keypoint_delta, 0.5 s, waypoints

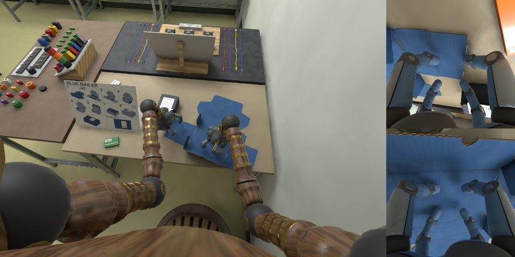R 116 991 465, -22 97 7, -34 -14 93, 75, tips 0 -47 179, 47 0 179, 0 47 179, -45 -1 178. L -129 980 590, 32 93 20, -88 37 -31, 76, tips 0 49 180, 47 0 178, 0 -47 179, -47 0 179. Base. Camera 1019, 0 87 50, 100 0 0

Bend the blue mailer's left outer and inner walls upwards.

R501518496490502517494493507t500501502i500500500m500500500r483501504 L522457496515499481487501517t500498499i500500500m500500500r499500501 B500500500
